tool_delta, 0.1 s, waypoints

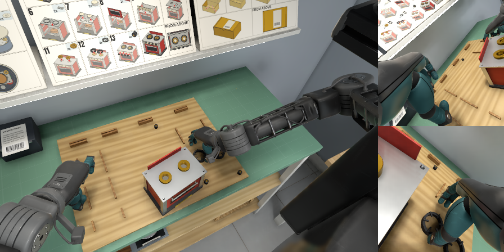R 105 750 475, -2 100 2, -57 -3 82, 69, tips 15 5 125, 24 89 125, 6 88 125, -10 40 66. L -199 586 256, 3 96 26, -11 26 -96, 32, tips 15 -14 108, 15 -79 109, 6 -43 74, -10 -40 66. Base. Camera 798, 7 79 61, 100 -9 0

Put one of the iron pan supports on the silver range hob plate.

R500500505500500499501t500500500i500500500m500500500r500500500 L500500500500500500501t500500500i500500500m500500498r500500500 B500500500
